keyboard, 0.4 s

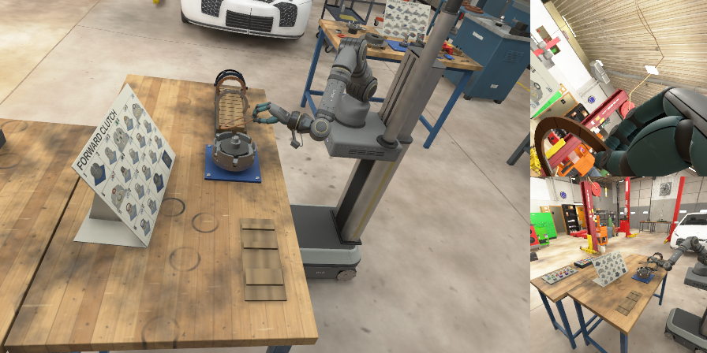R 67 578 997, -78 57 27, -56 -82 11, 0, tips 15 32 105, 17 43 102, 5 41 100. Base. Camera 1660, 11 63 77, 99 -17 0

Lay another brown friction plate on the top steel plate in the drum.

> d2 f33 s3 i3 j7
